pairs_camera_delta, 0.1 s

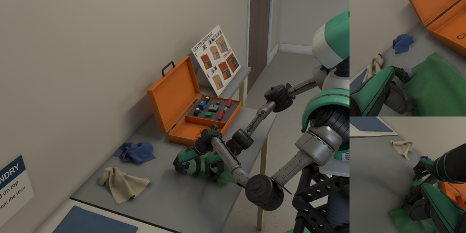R 159 242 1569, 6 86 51, -92 -15 37, 0, tips 16 48 120, 23 56 125, 2 51 122, -10 43 56, -22 42 51. L 59 220 1622, 7 85 51, 93 12 -34, 53, tips 15 -14 124, 24 -82 125, 6 -82 125, -10 -40 65, -21 -39 58. Base. Camera 1838, -6 -86 -51

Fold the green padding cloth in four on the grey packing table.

R: position x=+0 y=+0 z=+0 rotation rx=+0.0 ry=+0.1 rz=-0.1 thumb thumb_x=+4 thumb_y=+25 thumb_z=-15 index index_x=-3 index_y=-17 index_z=-8 middle middle_x=+4 middle_y=-11 middle_z=-7 ring ring_x=+0 ring_y=+0 ring_z=+0 little little_x=+1 little_y=-1 little_z=+0 | L: position x=+0 y=+3 z=+1 rotation rx=-0.1 ry=+0.1 rz=-0.1 grip=-19 thumb thumb_x=+1 thumb_y=-14 thumb_z=-2 index index_x=+0 index_y=+8 index_z=-1 middle middle_x=+0 middle_y=+7 middle_z=-1 ring ring_x=+0 ring_y=+0 ring_z=-3 little little_x=+0 little_y=+0 little_z=-2 | base forward=+0 left=+0 turn_left=+0.0
